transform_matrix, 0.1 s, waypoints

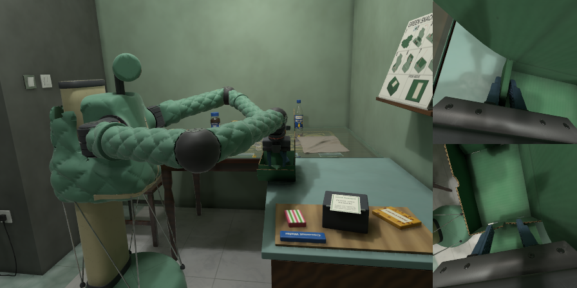R 740 2 80, 1 26 -96, 100 -3 0, 49. L 785 220 34, 50 -3 -86, -4 -100 2, 18. Base. Camera 755 -1242 463, -21 95 -23, 98 20 -6
right matrix: 0.031 0.999 0.006 0.740 0.964 -0.032 0.264 0.002 0.264 -0.002 -0.965 0.080; gripper: 0.049
left matrix: 0.863 -0.037 0.503 0.785 -0.024 -0.999 -0.032 0.220 0.504 0.016 -0.864 0.034; gripper: 0.018
base: 0.000 0.000 0.000

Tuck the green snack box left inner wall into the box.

right matrix: 0.032 0.999 -0.003 0.740 0.966 -0.030 0.257 0.002 0.257 -0.012 -0.966 0.072; gripper: 0.050
left matrix: 0.864 -0.035 0.502 0.786 -0.032 -0.999 -0.014 0.223 0.502 -0.004 -0.865 0.028; gripper: 0.008
